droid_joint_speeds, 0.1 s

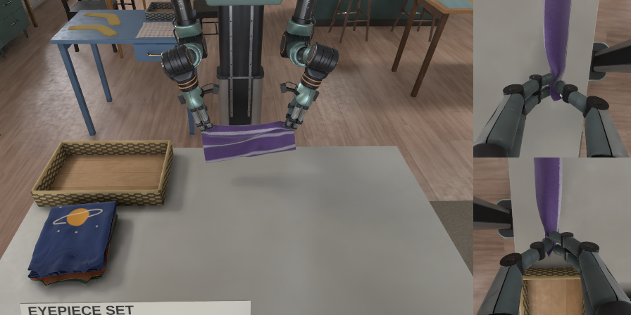R joints -4 -10 116 9 -112 2, 386 -130 230, 0 31 -95, 100 0 0, 0, tips 0 -8 145, 12 4 147, -12 8 146. L joints -4 -8 116 10 -112 4, 386 135 230, 1 -31 -95, -100 0 -1, 2, tips 0 13 145, 12 -5 147, -12 -7 148. Torso joints 932. Base. Camera 1281 -74 872, -75 3 -66, 4 100 0

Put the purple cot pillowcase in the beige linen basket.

[0.00, 0.00, 0.00, 0.00, 0.00, 0.00, 1.00, 0.000, 0.000, 0.000, 0.000, 0.000, 0.000, 0.000, 0.000, 0.000, 0.00, 0.00, 0.00, 0.00, 0.00, 0.00, 1.00, 0.000, 0.000, 0.000, 0.000, 0.000, 0.000, 0.000, 0.000, 0.000, 0.000, 0.000, 0.000, 0.00]
